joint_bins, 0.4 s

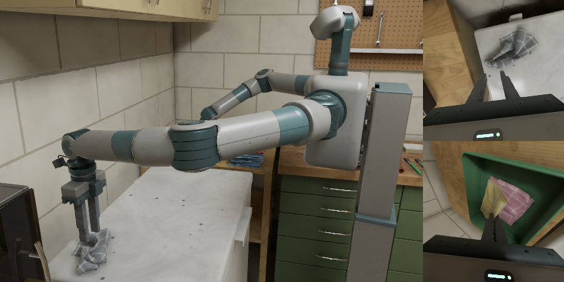R joints 92 39 -119 88 -132 69 -130, 776 -396 71, 49 -44 -75, -15 81 -57, 3. L joints 93 66 -101 74 -87 82 16, 616 601 125, 0 0 -100, 14 -99 0, 40. Torso joints 765. Base. Camera -35 1243 665, 38 -87 -30, -91 -40 1

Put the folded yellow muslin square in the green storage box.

123 120 129 125 129 131 134 0 128 128 128 128 128 128 128 79 128 128 128 128
